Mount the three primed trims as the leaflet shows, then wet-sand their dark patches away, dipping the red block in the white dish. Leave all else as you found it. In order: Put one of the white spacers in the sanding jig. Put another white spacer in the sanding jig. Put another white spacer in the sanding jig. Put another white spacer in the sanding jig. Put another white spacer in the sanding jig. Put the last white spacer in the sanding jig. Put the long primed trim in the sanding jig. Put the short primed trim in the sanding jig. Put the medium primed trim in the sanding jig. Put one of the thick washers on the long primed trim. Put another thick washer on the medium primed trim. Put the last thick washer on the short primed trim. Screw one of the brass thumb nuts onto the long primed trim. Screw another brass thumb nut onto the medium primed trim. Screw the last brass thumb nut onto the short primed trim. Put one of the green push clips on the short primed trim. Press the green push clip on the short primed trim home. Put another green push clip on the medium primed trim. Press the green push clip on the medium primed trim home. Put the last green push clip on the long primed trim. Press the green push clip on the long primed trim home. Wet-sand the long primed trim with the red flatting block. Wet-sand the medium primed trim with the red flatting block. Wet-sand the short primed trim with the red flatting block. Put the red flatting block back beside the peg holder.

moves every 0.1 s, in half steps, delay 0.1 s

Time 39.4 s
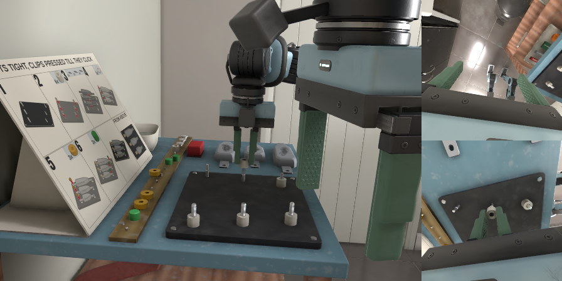C515 R518562441500600500600500492019e553514511 L526532319500600500484500599110e575499264

R498528501
R500528500
R500522500
R500514500
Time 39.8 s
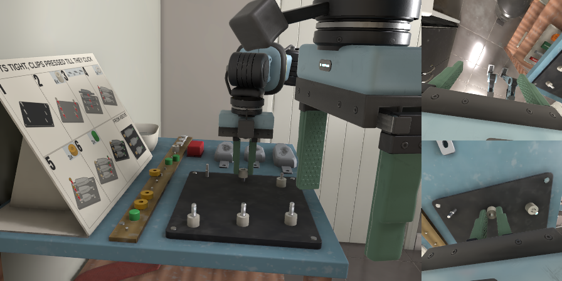C515 R518568441500600500600500492019e553515511 L526532319500600500484500599110e575499264

R500506500500500500511
R500502500
hold
hold
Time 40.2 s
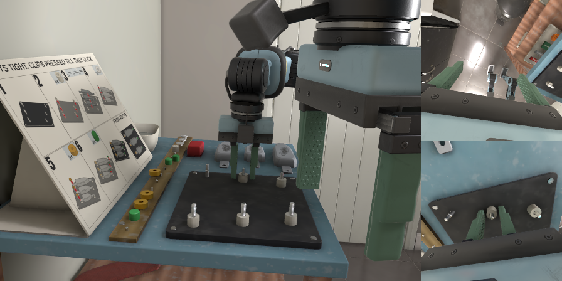C515 R518570441499600500600501492030e553516511 L526532319500600500484500599110e575499264

R500496500
R500476500
R498456504
R481448525
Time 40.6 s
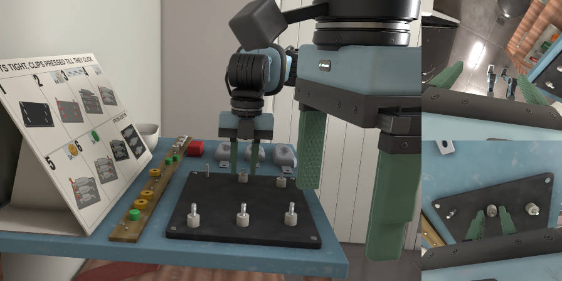C515 R518566441499600500600501492030e553515511 L526532319500600500484500599110e575499264

R460454551
R447472572e524492518
R440490582
R435498585
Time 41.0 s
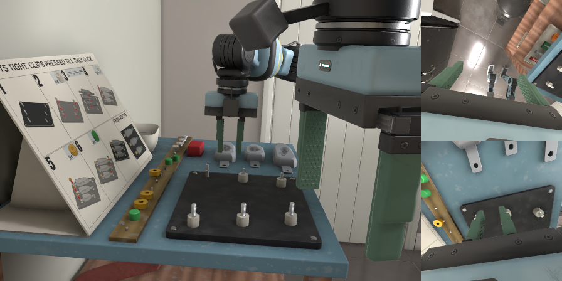C515 R507558456500600499600500492030e557513514 L526532319500600500484500599110e575499264

R434502588
R434502588
R435500585
R435500585e492496491
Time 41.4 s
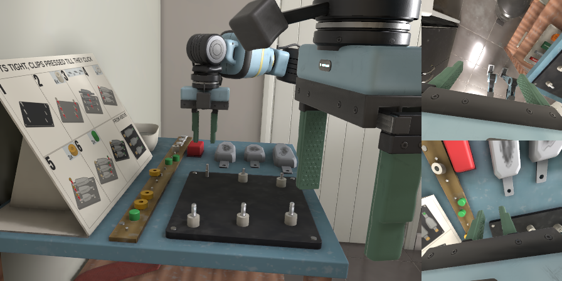C515 R495558473500600499600500492030e558515515 L526532319500600500484500599110e575499264

R435502585e485496488
R435504583e480496482
R441510576
R458518552
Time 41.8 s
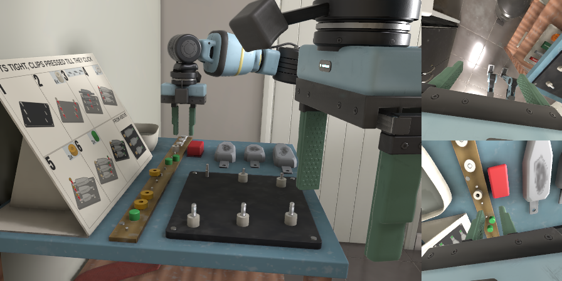C515 R479559493500600499600500492030e554514512 L526532319500600500484500599110e575499264

R479526526
R491518508
R497506502
hold
